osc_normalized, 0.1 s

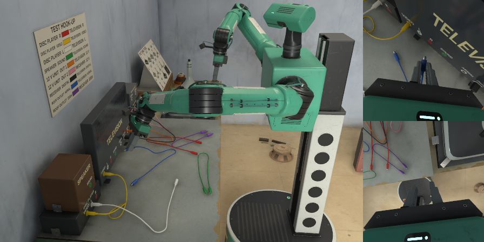R 374 -197 270, 14 0 -99, 0 -100 0, 30. L 714 266 114, 42 27 -87, 53 -85 -1, 12. Base. Camera 357 1402 809, 11 -89 -44, -99 -11 -2

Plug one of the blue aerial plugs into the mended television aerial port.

[0.000, -0.002, -0.001, 0.000, 0.000, 0.000, 0.46, 0.016, -0.141, -0.020, -0.005, -0.001, -0.153, 1.00, 0.000, 0.000, 0.000]
